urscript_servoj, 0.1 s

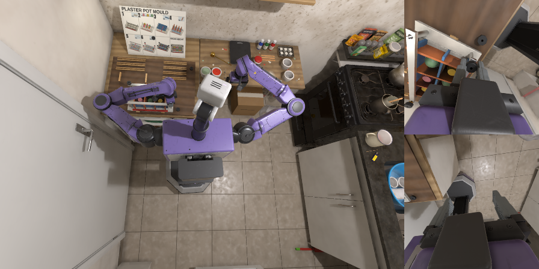R joints 124 69 81 125 68 127 -167, 380 -247 229, 0 0 -100, 0 -100 0, 94. L joints 84 55 99 136 -50 -118 43, 341 145 101, 0 0 -100, -98 -22 0, 26. Torso joints 726. Base. Camera -181 78 1193, 26 -11 -96, -7 -99 10
servoj([2.1611, 1.2051, 1.4107, 2.1842, 1.1859, 2.2082, -2.9183]) # right
rq_move(0) # right
servoj([1.4688, 0.9686, 1.7307, 2.3787, -0.8650, -2.0527, 0.7455]) # left
rq_move(183) # left
set_torso([0.726])
set_base([0.000, 0.000, 0.0000])

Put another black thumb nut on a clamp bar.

servoj([2.1606, 1.2046, 1.4104, 2.1830, 1.1858, 2.2079, -2.9189]) # right
servoj([1.4664, 0.9683, 1.7301, 2.3784, -0.8692, -2.0509, 0.7446]) # left
rq_move(145) # left
set_base([0.000, 0.000, 0.0001])
